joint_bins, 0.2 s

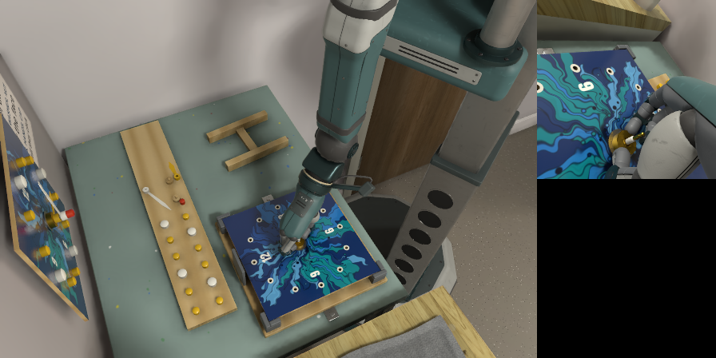R joints -84 67 113 -37 1, 91 477 38, -1 0 -100, 11 99 0, 9, tips 17 30 106, 18 64 108, 7 43 69. Torso joints 868. Base. Camera -119 861 840, 35 -48 -80, -81 -59 -1

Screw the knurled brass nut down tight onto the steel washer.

131 131 131 117 180 0 129 129 128 128 127 128 128 128 128 128 128 128 128
